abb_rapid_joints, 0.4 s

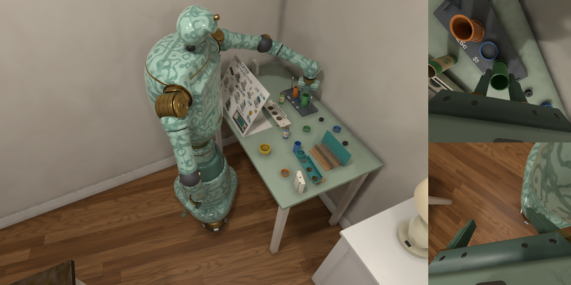R joints 23 27 -120 52 -122 33 -121, 22 -298 509, -41 -5 -91, 20 97 -15, 110. L joints 67 44 -80 54 103 -83 117, 542 419 838, 1 0 -100, 99 -12 1, 36. Torso joints 380. Base. Camera 497 -907 1956, -26 59 -77, 95 31 -8
T_ROB_R: MoveAbsJ [22.6,26.5,-119.6,51.7,-121.6,32.6,-120.7], vmax, fine, tool0;
T_ROB_R: g_MoveTo 110.0;
T_ROB_L: MoveAbsJ [66.9,43.7,-79.9,53.5,102.8,-82.8,116.7], vmax, fine, tool0;
T_ROB_L: g_MoveTo 36.1;
Set_torso [380.2];
Set_base [0.0,0.0,0.0];

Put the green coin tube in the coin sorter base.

T_ROB_R: MoveAbsJ [22.6,26.5,-119.6,51.6,-121.6,32.6,-120.7], vmax, fine, tool0;
T_ROB_L: MoveAbsJ [65.9,42.5,-79.7,51.3,102.2,-81.3,115.2], vmax, fine, tool0;
T_ROB_L: g_MoveTo 26.8;
Set_base [0.1,0.2,0.0];
